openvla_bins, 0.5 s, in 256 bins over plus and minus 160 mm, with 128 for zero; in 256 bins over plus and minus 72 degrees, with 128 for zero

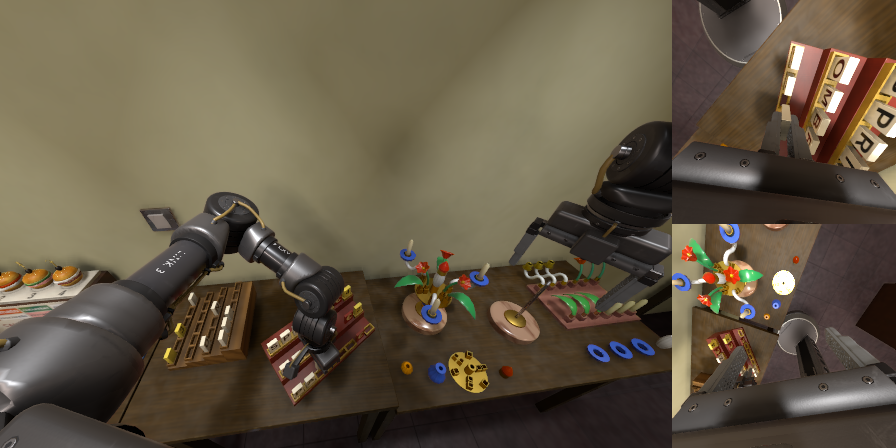R 372 91 378, 0 78 62, 65 48 -59, 110. L -43 367 601, 0 78 62, -64 -48 60, 10. Camera 774, 0 -78 -62

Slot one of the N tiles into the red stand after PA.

128 128 128 128 128 128 255 128 157 151 128 128 129 0
